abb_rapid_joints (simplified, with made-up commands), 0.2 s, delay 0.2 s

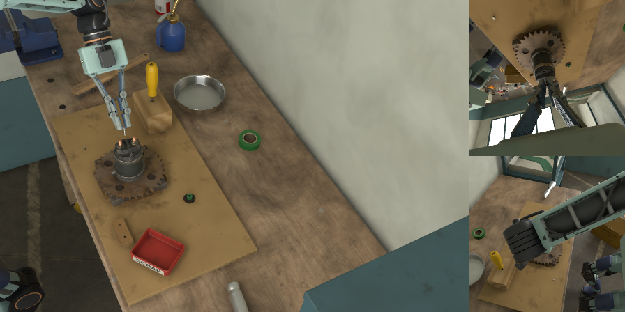R joints -44 30 -16 92 -27 81 -51, 471 102 181, 1 -64 -77, 100 0 1, 7. Torso joints 356. Camera 225 -786 1125, 35 55 -76, 89 -46 8
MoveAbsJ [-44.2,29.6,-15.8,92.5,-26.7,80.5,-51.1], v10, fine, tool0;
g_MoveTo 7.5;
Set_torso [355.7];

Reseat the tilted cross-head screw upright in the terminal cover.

MoveAbsJ [-44.1,29.8,-15.8,93.1,-26.6,79.9,-50.7], v20, fine, tool0;
g_MoveTo 0.0;
